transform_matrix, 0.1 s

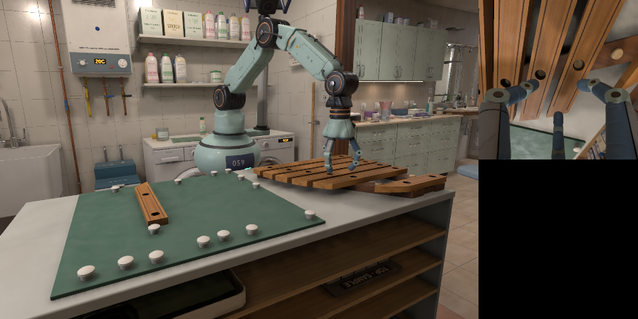R 573 108 80, -1 0 -100, 98 -20 -1, 69, tips 0 -43 147, 36 21 146, -37 21 146. Base. Camera 1203 -534 294, -88 42 -21, 43 90 -3
matrix: 0.199 0.980 -0.013 0.573 0.980 -0.199 -0.002 0.108 -0.004 -0.012 -1.000 0.080; gripper: 0.069; thumb: 0.000 -0.043 0.147; index: 0.036 0.021 0.146; middle: -0.037 0.021 0.146
base: 0.000 0.000 0.000

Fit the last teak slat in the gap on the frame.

matrix: 0.317 0.948 -0.016 0.560 0.948 -0.317 -0.008 0.056 -0.013 -0.012 -1.000 0.080; gripper: 0.068; thumb: 0.000 -0.042 0.147; index: 0.037 0.021 0.146; middle: -0.036 0.021 0.146
